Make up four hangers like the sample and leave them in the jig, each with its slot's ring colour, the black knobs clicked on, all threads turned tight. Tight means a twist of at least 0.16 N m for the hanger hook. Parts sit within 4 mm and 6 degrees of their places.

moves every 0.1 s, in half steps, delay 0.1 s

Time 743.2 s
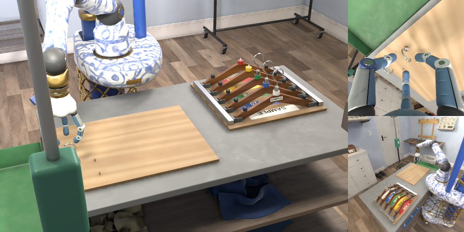C530 R408700561500600500575500567047t500468646i527515646m473516646e408610637

R503538503
R501556502m504498500
R501566502t500505500i496498500m504498500
R500568500m504498500
R500564500t500504500i497498500m504498500
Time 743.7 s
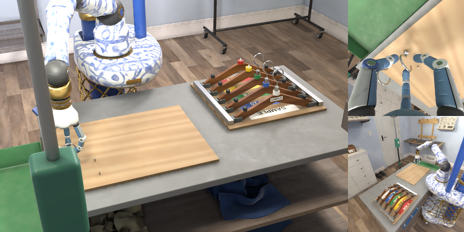C530 R409711561500600500575500567036t500474646i523513646m477513646e408615635

R500550500t500504500i497498500m504498500
R498532501t500504500i497498500m504498500
R498514501t500504500i496498500m504497500
R500504500t500504500i496498500m504497500
Rt500504500i496498500m504497500
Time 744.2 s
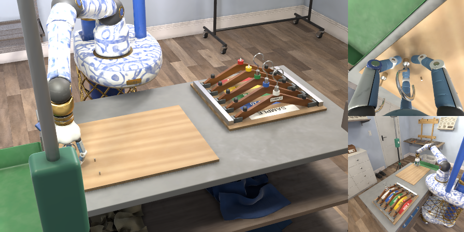C530 R409723561500600500575500567025t500480646i519511646m483510646e408621632

Rt500504500i496498500m504498500
Rt500504500i496498500m504498500
Rt500504500i496498500m504498500
R501496502t500501500i500499500m501499500
R501472502t500503498i496497497m505497497
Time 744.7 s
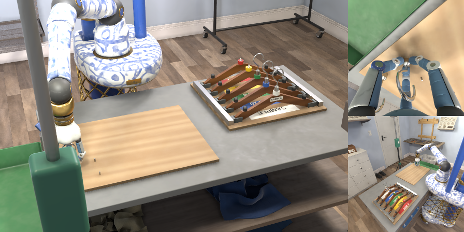C530 R409723561500600500575500567013t500486647i514508647m488507647e408621632

R505448506t500506496i492495495m509495494
R520446517t500509495i489494494m511494493
R538460531i490495495
R558474548m509495495
R573482559
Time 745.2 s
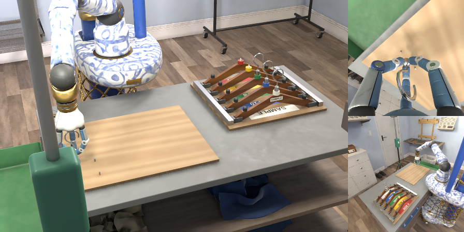C530 R413713565500600500574501567011t500487646i513507646m489506646e409611637

R580486563
R581488565
R582488566
R581488568
R579488566
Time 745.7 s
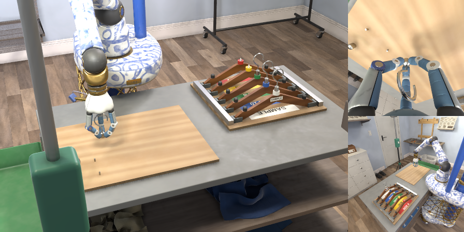C530 R435709582500600499575501567011t500487646i513507646m489506646e419596645

R581488565
R581488565
R581488565
R581488565503498500500
R581486565
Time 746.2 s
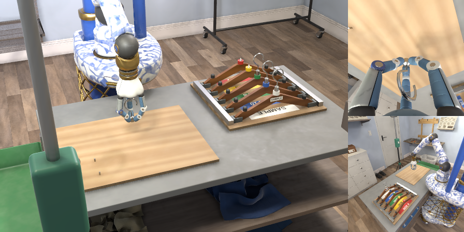C530 R456706599500600499575501567011t500487646i513507646m489506646e430586653

R581486565
R582488566
R582488566
R579488566
R579488566
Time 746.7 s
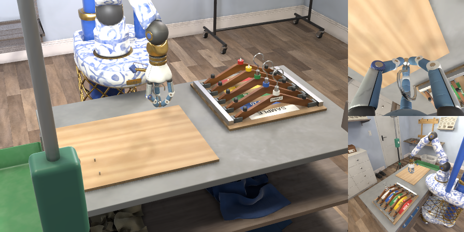C530 R481702619500600500574500567011t500487646i513507646m489506646e442581660

R581488565
R581488565
R581488565
R581488565
R581488565
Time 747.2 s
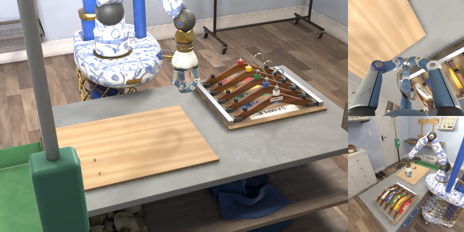C530 R504699637500600500574500567011t500487646i513507646m489506646e453580667

R579488566
R581488565
R581488565
R581488565
R581488565
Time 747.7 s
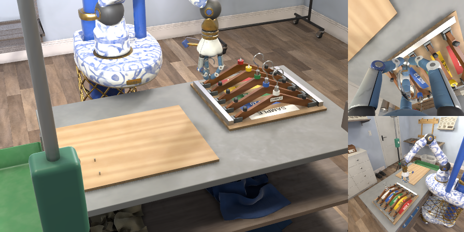C530 R526696656500600500574500567011t500487646i513507646m489506646e465582672

R579488566
R578488565
R580488563
R581488565
R578490565
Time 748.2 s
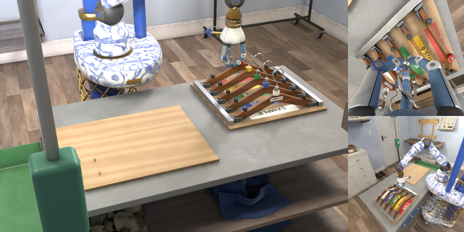C530 R549692674500600500574500567011t500487646i513507646m489506646e479588677

R567494555
R554500543
R535514528
R518526514
R507518505
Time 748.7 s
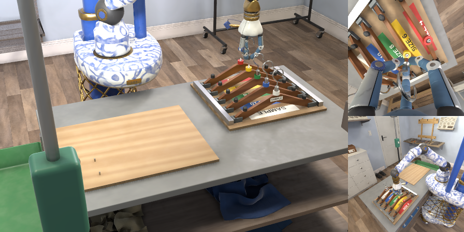C530 R566692688500600500574500567011t500487646i513507646m489506646e492597683

hold
hold
hold
hold
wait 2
R497508497503500500500
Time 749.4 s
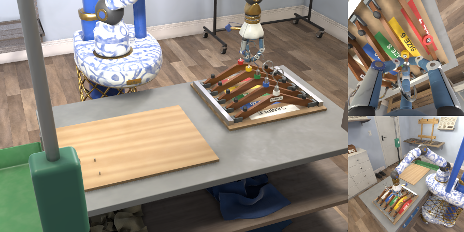C530 R567695688501600500574499567011t500487646i513507646m489506646e493598683

R495516494504500502500
R496514495
R499510498t500507497i490494495
R499508498
R500506500
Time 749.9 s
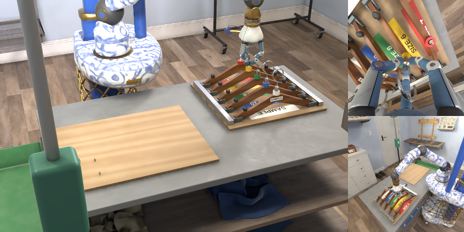C530 R566698687500600502574499567011t500487646i513507646m489506646e493600682

R500504500
hold
hold
hold
R500502500
R500504500500502500500
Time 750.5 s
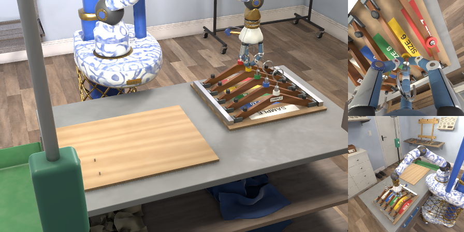C530 R566699687500600502574499567011t500487646i513507646m489506646e494600682

R500504500497514500500
R500502503494530500500
R500502503496562501500t500508496m508494495
R498502501498594501500
R498502501500606500500
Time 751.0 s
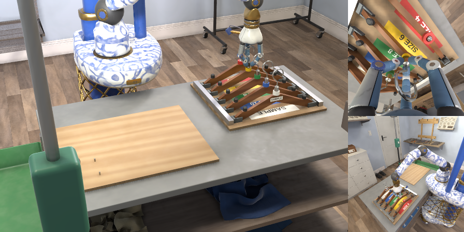C530 R566699688500600500589500545011t500487646i513506646m489507646e494599685

R500502500500608500500
R501502502498610501500
R501502502498610501500
R501502502500610500500i489497495m507493496
R500502500500610500500
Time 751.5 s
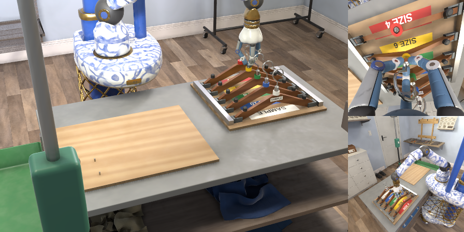C530 R566699688500600500585500447011t500486646i513506646m489506646e495597693

R500504500498610501500
R500504500498608501500
R500502500499608498500
R501502502499610498500
R501504502500610500500
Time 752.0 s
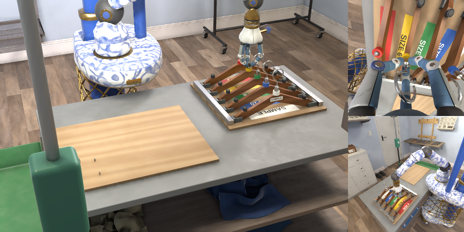C530 R566699687500600500497500400011t500487646i512507645m488506646e496597700

R500504500500610500500
R500504500498610501500
R500504500500608503500
R500504500500608500500
R498504501500606500500
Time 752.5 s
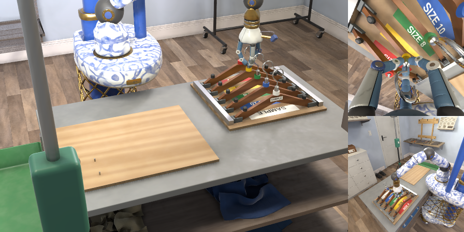C530 R566699688500600500412500453011t500487646i512507646m488506646e498598708

R498504501500584500500
R500504500498556501500
R500504500498528501500m509494495
hold
hold
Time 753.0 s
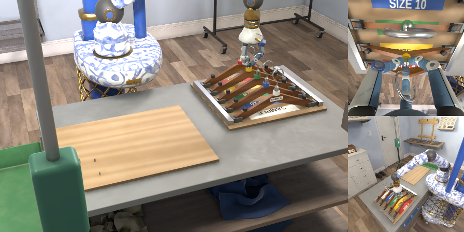C530 R566699688500600499401500516011t500487646i512507646m488506646e498599714

R498504501500502500500t500506498i492497497m507496497
Rt500502499i497499499m502498499
Rt500499500i501500500m499500500
R500504500501490502500t500499500i501501500m499500500
R500502500501452502500t500498500i501501500m498501500
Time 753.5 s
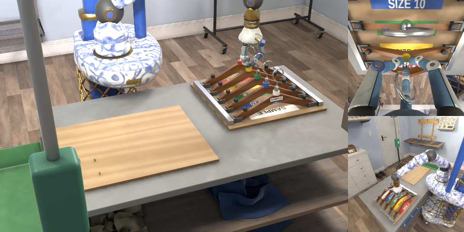C530 R566700688500600499402500518013t500486646i513508646m488506646e498599714

R499500498500412500500i501501500
R499498498502396499500
R500498500502392499500m499501500
R500500500500392500500t500499500m498502500
R499500498500392500500t500498500i501500500
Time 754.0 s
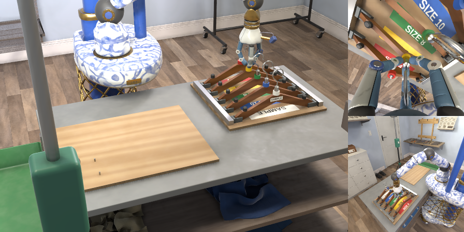C530 R566700688500600500417500444017t500484646i514509646m486507646e498598708

R499498498502392499500
R500498500502392499500
R500500500500392500500
R500500500500392500500
R500500500500392500500
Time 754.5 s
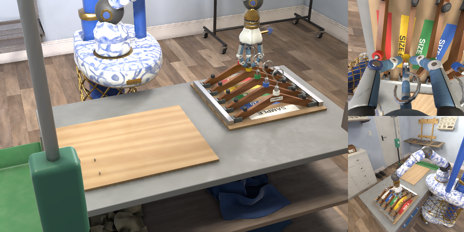C530 R566700688500600499507499400020t500482646i515509646m484509646e496597700

R500498500500394500500
R497498500501394502500
R497500500501392502500
R500500500502392499500
R500500500502392499500
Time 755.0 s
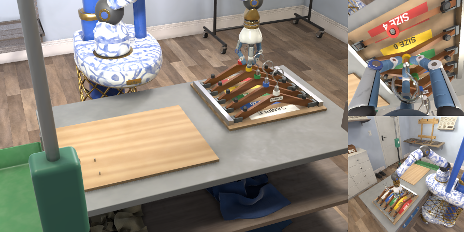C530 R566700688500600499590500455020t500482646i515509646m484509646e495597692

R500500500501392502500
R500500500501392502500
R500500500500392500500
R499498498500392500500
R499500498500392500500
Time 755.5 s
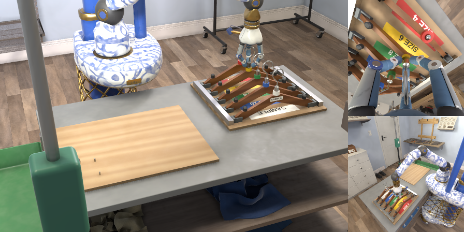C530 R566700688500600500583500555020t500482646i515509646m484509646e494599684

R500500500500392500500
R500498500500394500500
R500500500500394500500
R500500500501392502500
R500500500501392502500
